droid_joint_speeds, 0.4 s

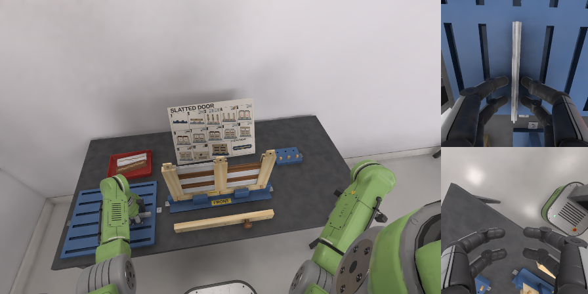R joints 46 -25 51 86 119 140 -47, 300 -462 919, -5 -11 -99, -58 82 -6, 25, tips 18 -20 131, 18 20 131, -18 20 130, -18 -20 131. L joints 13 -6 42 44 151 96 -42, 476 288 757, 0 0 -100, 100 0 0, 20, tips 18 18 146, 18 -18 146, -18 -18 147, -18 18 147. Torso joints 792. Base. Head -9 52. Camera 107 -12 1633, 61 -9 -78, -15 -99 0

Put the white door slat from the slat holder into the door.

[0.00, 0.00, 0.00, 0.00, 0.00, 0.00, 0.00, 0.81, 0.000, 0.000, 0.000, 0.000, 0.000, 0.000, 0.000, 0.000, 0.000, 0.000, 0.000, 0.000, -0.01, 0.02, -0.01, -0.01, 0.00, -0.01, 0.01, 0.84, 0.000, 0.000, 0.000, 0.000, 0.000, 0.000, 0.000, 0.000, 0.000, 0.000, 0.000, 0.000, 0.000, 0.000, 0.000, 0.000, 0.00, 0.00]
